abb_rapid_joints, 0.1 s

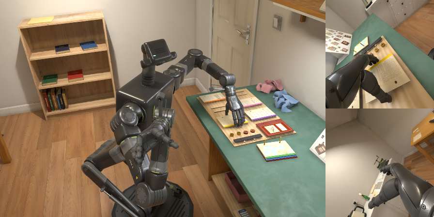R joints 60 33 -3 137 127 113 -84, 380 -479 391, 78 -62 4, -62 -78 0, 96, tips 15 -12 123, 21 106 124, 4 106 125, -13 107 122, -28 104 102. L joints 90 95 -88 128 96 -47 -18, 376 317 21, 1 -1 -100, -69 72 -1, 96, tips 15 16 120, 21 -110 121, 4 -111 123, -13 -112 119, -28 -107 100. Torso joints 181. Base. Camera 758 -1066 955, -44 74 -51, 88 48 -6
T_ROB_R: MoveAbsJ [60.1,32.6,-2.9,137.0,127.5,112.9,-83.9], vmax, fine, tool0;
T_ROB_R: g_MoveTo 96.0;
T_ROB_R: Set_thumb [14.9,-12.0,123.1];
T_ROB_R: Set_index [21.1,105.7,124.2];
T_ROB_R: Set_middle [3.9,106.2,125.3];
T_ROB_R: Set_ring [-12.6,106.7,121.6];
T_ROB_R: Set_little [-28.1,104.4,102.2];
T_ROB_L: MoveAbsJ [89.9,94.8,-88.5,127.7,96.4,-46.7,-18.0], vmax, fine, tool0;
T_ROB_L: g_MoveTo 96.0;
T_ROB_L: Set_thumb [15.2,16.5,120.5];
T_ROB_L: Set_index [21.0,-109.9,121.5];
T_ROB_L: Set_middle [3.9,-110.8,123.0];
T_ROB_L: Set_ring [-12.8,-111.9,118.7];
T_ROB_L: Set_little [-27.9,-107.3,100.2];
Set_torso [180.7];
Set_base [0.0,0.0,0.0];

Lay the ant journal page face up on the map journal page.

T_ROB_L: MoveAbsJ [89.7,94.6,-88.6,127.6,96.1,-46.3,-17.8], vmax, fine, tool0;
T_ROB_L: Set_thumb [15.3,16.6,120.4];
T_ROB_L: Set_index [21.0,-110.0,121.4];
T_ROB_L: Set_middle [4.0,-111.0,122.9];
T_ROB_L: Set_ring [-12.0,-112.1,118.6];
T_ROB_L: Set_little [-28.8,-110.3,97.9];
